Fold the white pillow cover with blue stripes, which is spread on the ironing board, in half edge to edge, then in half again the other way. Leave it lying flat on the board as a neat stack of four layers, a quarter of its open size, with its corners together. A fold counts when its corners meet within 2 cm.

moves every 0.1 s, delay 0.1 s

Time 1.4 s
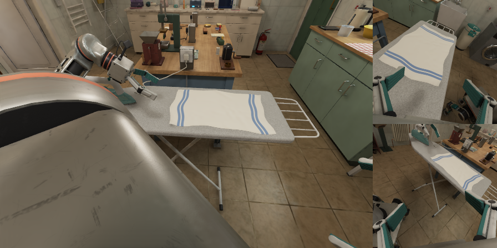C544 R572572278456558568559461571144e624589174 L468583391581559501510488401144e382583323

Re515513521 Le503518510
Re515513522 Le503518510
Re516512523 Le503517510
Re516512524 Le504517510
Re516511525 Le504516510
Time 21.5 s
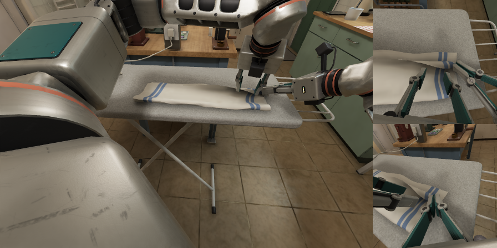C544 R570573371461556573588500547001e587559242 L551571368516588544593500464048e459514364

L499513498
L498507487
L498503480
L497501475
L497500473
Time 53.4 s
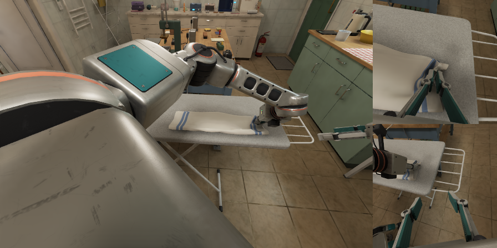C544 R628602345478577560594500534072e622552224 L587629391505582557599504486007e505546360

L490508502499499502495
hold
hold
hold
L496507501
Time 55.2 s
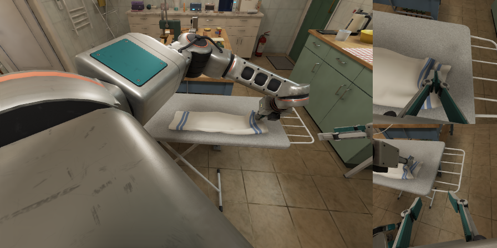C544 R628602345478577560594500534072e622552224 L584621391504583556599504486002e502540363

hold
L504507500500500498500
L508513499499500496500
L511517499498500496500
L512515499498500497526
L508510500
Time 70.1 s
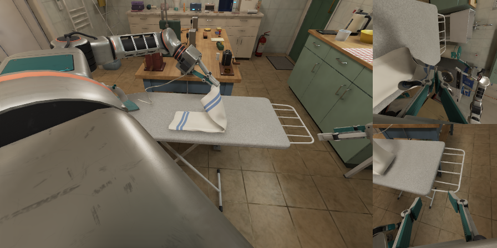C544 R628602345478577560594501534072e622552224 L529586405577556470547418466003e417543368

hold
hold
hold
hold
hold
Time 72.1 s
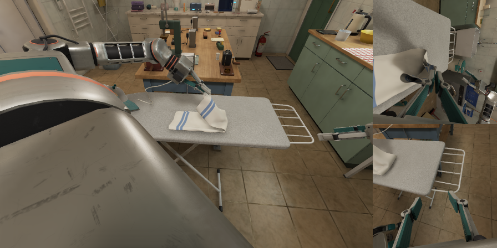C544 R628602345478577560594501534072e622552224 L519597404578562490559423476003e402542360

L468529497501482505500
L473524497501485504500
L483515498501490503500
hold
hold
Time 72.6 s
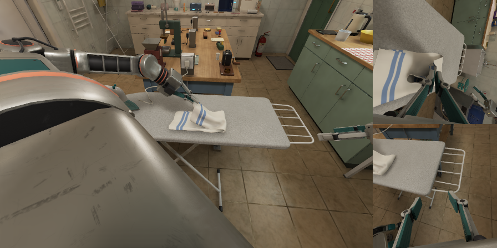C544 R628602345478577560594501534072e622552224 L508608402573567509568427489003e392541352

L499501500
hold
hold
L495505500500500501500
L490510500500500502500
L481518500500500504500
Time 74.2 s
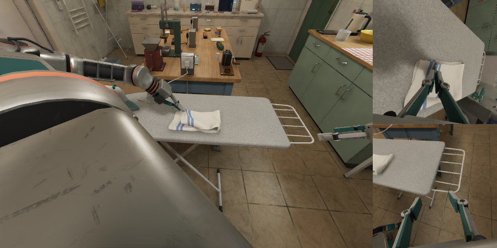C544 R628602345478577560594500534072e622552224 L492623407563576515578438489003e390540350

hold
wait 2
L498501502500500501500
L497503504500500502500
L496504506501500503500
L496504506501500503517
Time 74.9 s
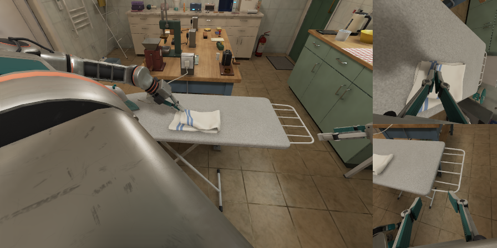C544 R628602345478577560594500534072e622552224 L491624408562577515578439489003e390540350

L493501504
L489498503500500501527
L481497502
L475496503500500500510e488498488
L470495503e485498484
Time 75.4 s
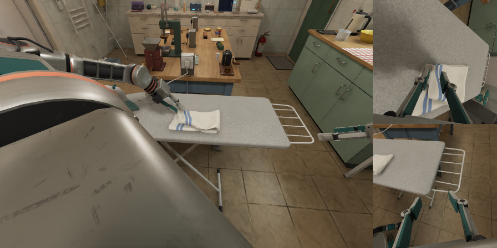C544 R628602345478577560594500534072e622552224 L488624410560578516580441489030e389539349

L470493503e485500484
L478494502e489500488
Le495500494
hold
hold
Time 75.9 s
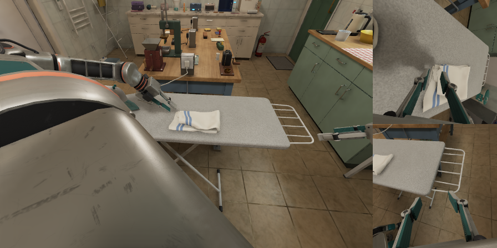C544 R628603345478577560594500534072e622553224 L478623411560578516580441489032e384539344

hold
hold
L498495499
L496490498500499499500
L494484494501499499500
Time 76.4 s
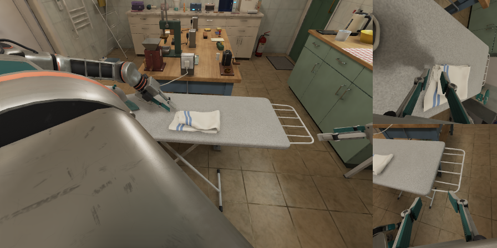C544 R628603345478577560594501534072e622553224 L477621410560578516580441489032e384539343

L492480490501498498500
L492480486502498498500
L493481484502498498500
L495486484502499498500
L496489486502499498500
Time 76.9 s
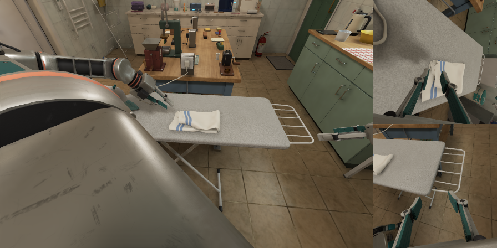C544 R628603345478577560594501534072e622553224 L474615406561576519579439489032e379536337

L498493490
hold
hold
hold
L500500500
hold
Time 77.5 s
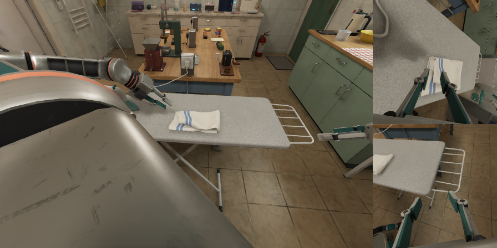C544 R628603345478577560594501534072e622553224 L474612403562575521578438489032e376535333

L500502499499500498500
L500504496498500495500
L501508493497500491500
L501511490497500488500
L502514488496501484500
L503516487496501482500
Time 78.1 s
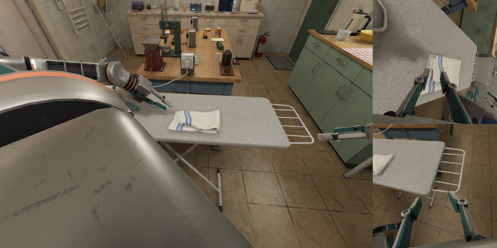C544 R628603345478577560594501534072e622553224 L474615401569570519572431491032e375539331

L504516487496501481500
L505515488496501481500
L506513490497501483500
L505511492497501486500
L504508495498500490500
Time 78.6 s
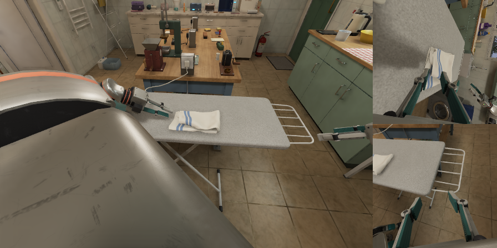C544 R628603345478577560594500534072e622553224 L475620396583553515554416494032e373551326

hold
hold
L501500499
hold
hold
L510505502496502504496
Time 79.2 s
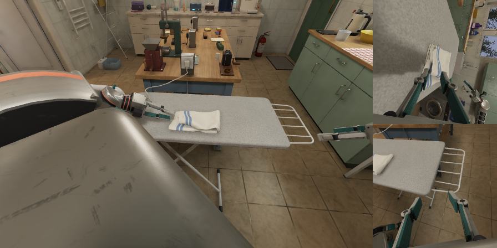C544 R628603345478577560594500534072e622553224 L476622395588546514547412496032e373557324

L519510505493503508500
L526512505491503510500
L526510504491503509500
L522506501
L518503499497501503500
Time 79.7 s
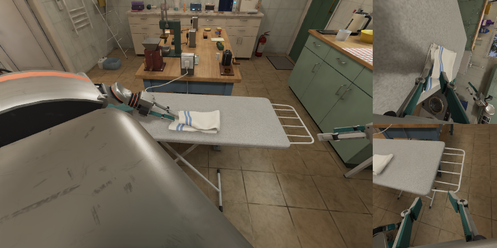C544 R628603345478577560594501534072e622553224 L483625396584554507554416501028e378552335

L517500499e507498510
L516497499500500501500e505499507
L512497499
hold
hold
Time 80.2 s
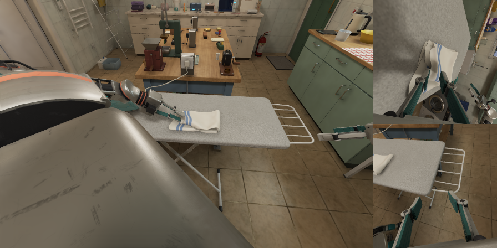C544 R628603345478577560594501534072e622552224 L490625396582556505556417503028e382550341

hold
hold
L495500501500500502500
L490500502499500504500
L486501503499501507500
L487503504499501508500
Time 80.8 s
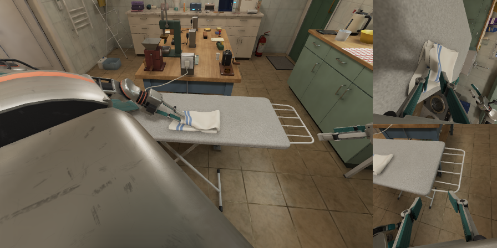C544 R628602345478577560594500534072e622552224 L488625396580559504559419503028e382548341

L491504503
L497504501
L504503500
L511500499
L515498499
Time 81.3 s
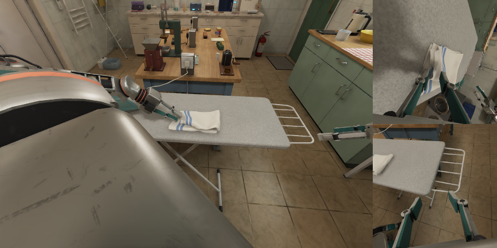C544 R628602345478577560594500534072e622552224 L487626397577563503563423503028e383547342

L515497498
L511497498
L506498499
hold
hold
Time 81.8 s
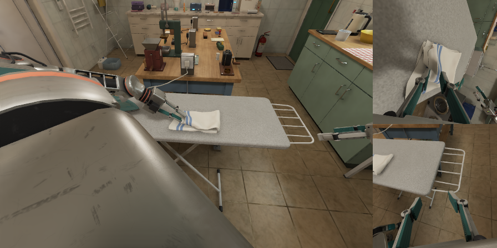C544 R628602345478577560594500534072e622552224 L491625396577563503563423503027e384546344

hold
L501500499503500508500
L503499498506501515500
L505498497508501521500
L506498497510501523500
L505499498510500523500
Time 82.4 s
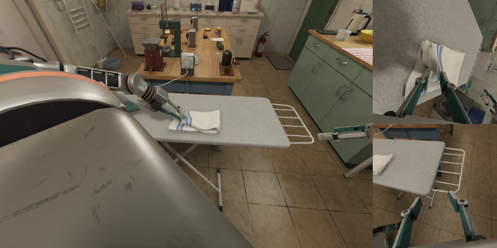C544 R628602345478577560594501534072e622552224 L492625396567574506574433498028e386542347

L505499498511500524503
L504499499511499524500
L505499499510499523490
L503500501508499517500
L501501502505499509478
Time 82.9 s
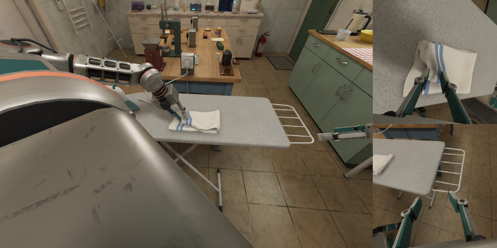C544 R628602345478577560594500534072e622552224 L494625394543589516590458491030e392541352

L499502501
hold
hold
hold
L499501500500500500493
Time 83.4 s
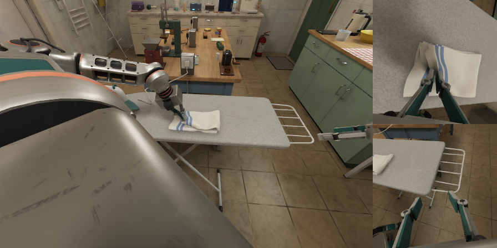C544 R628602345478577560594500534072e622552224 L494625395536591521593465490007e394541354

hold
hold
hold
L500499500499500500500
L499495500496501498500
L498489501492503496500
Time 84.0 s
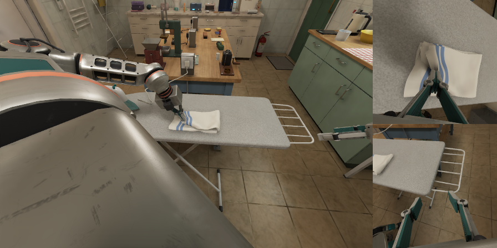C544 R628602345478577560594500534072e622552224 L494626395536591520593465490000e394541354

L496482501487504494500
L496475499484505492500
L497472498484504492500
L498472497486504493500
L499480497
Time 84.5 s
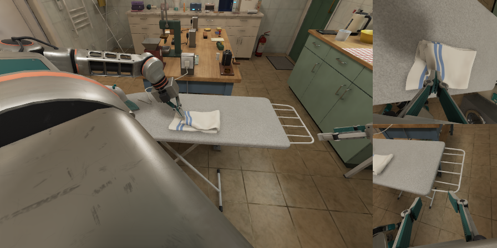C544 R628602345478577560594500534072e622552224 L492618394544590502590456493000e392540352

L499489498495501498500
hold
hold
hold
L502505501503500505540
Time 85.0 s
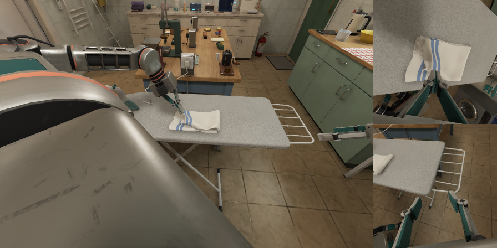C544 R628602345478577560594501534072e622552224 L492614394547588496588453494000e392540352

L504511502506500511540
L507517502508500518540
L508520503509500522521
L508522502510500524500
L507522502511499523500
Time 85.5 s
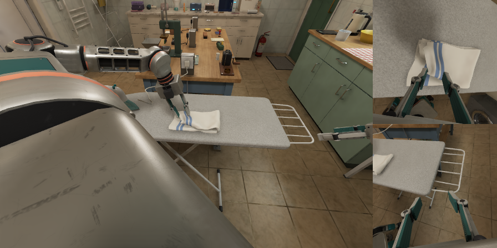C544 R628602345478577560594500534072e622552224 L494620394526596505596474490042e400542359

L505521502509499517500
L503519501
L500516500
L499512500
L498507500
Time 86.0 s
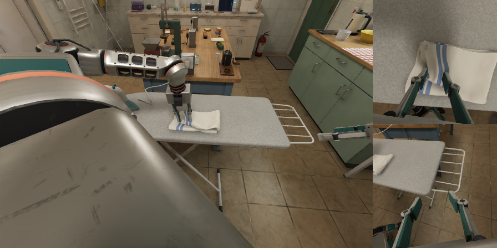C544 R628602345478577560594500534072e622552224 L495627395512599512599489490042e408545364

L497504501500500500490
L495502501500500500490
L493501501500500500490
L493500501500500500490
L493500500500500500490
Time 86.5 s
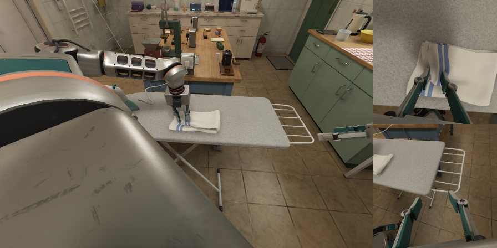C544 R628602345478577560594500534072e622552224 L494628395512598513599489490032e407545363

L493500500500500500490
L493500500500500500490
L494500501500500500490
L494500501500500500497
hold
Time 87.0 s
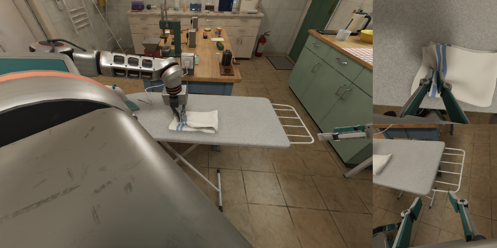C544 R628602345478577560594501534072e622552224 L491628395512598513599489490009e405544362

hold
hold
L500500500500500500495
hold
hold
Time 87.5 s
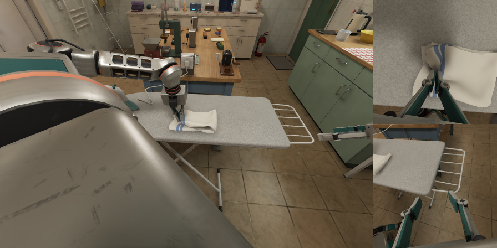C544 R628602345478577560594501534072e622552224 L490628395512598513599489490003e404544362

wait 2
L500500500500500500490
L500498500
L499494500499500496500
L498490499497501492500
L497485498496501487500
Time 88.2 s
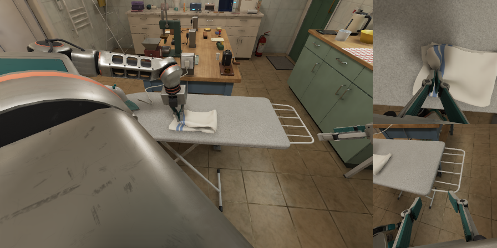C544 R628602345478577560594501534072e622552224 L490628395512598512599489490003e404544361

L496483497495501485500
L497486498497500488500
hold
L500497500499500497500
hold
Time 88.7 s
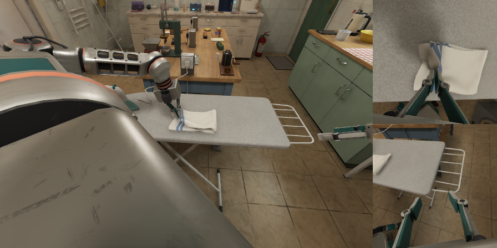C544 R628602345478577560594501534072e622552224 L489622395528596508596473490003e396541355

hold
hold
L505491500502500501500
L511482499505499502500
L520468498508498503500
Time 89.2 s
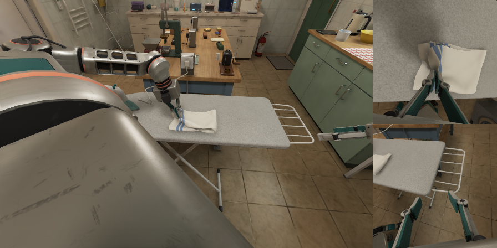C544 R628602345478577560594500534072e622552224 L489622395528596508596473490003e396541355

L527458496511497505500
L534453496511498506500
Re500501500 L539453496511498507500e538501526
L543455496510498508500
L546457496510498508500
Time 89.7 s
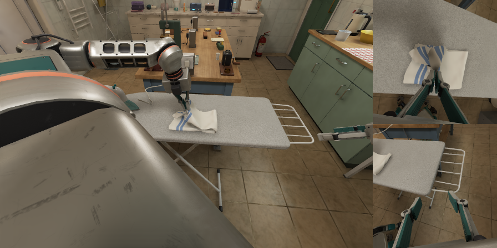C544 R628602345478577560594500534072e622552224 L500607393522595520597480490003e403542361

L548459495510498508500
L550463494510499509500
L553467493510499509500e575484524
L555472493510500510500e579479519
L558478492510500511500e584474513
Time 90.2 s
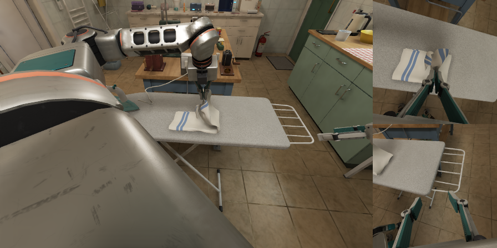C544 R628603345478577560594500534072e622553224 L521590391509593535599494490003e434538374

L559485492509500511500
L560494492508500510500e582475500
L560505492506500509500e578476494
L558515493505501508500e575481489
L557521493504501507500e571486485
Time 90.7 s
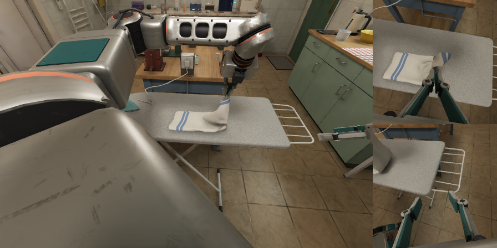C544 R628603345478577560594500534072e622553224 L542586388497590544599508490003e461529375

L551523494504501505500e564491483
L544521495503501504500
L529514497
L515508498
hold
